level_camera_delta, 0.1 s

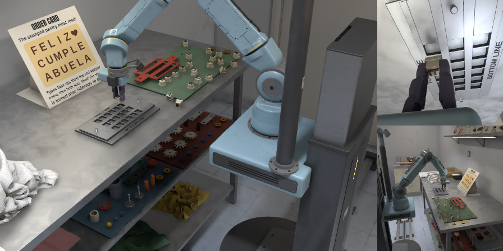R -242 829 1460, 1 100 -1, 85 -1 -52, 17. Base. Camera 1739, -1 55 84, 100 1 0

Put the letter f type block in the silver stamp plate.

R501502506500501499494 B500500500
